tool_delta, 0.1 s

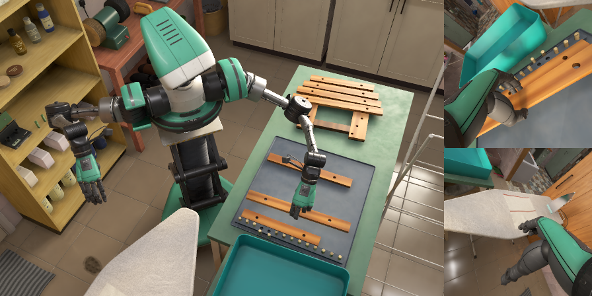R -502 1177 811, 0 100 0, 31 0 -95, 96, tips 15 -12 123, 21 106 124, 4 106 125, -12 107 122, -28 104 102. L 209 1376 811, -1 100 0, 41 0 91, 35, tips 15 -22 124, 24 -72 125, 6 -72 125, -10 -42 56, -22 -41 52. Base. Camera 1449, -5 77 63, 100 6 0

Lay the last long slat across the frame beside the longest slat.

R500500500t500500500i500500500m500500500r500500500l500500500 L500500499500500500485t502478494i499513497m499512496r500498499l500499499 B496506506
